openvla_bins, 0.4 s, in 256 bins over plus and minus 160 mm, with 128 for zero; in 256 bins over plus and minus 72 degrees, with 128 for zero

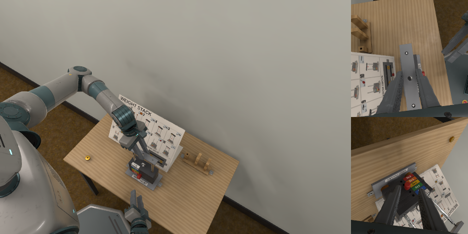R -189 380 1150, -20 -40 89, -55 -71 -44, 37. L -150 173 1113, 21 68 70, -50 69 -53, 28. Base. Camera 2047, 9 -56 -83

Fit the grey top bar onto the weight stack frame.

128 128 128 128 128 128 74 128 134 133 128 128 128 34 128 128 128
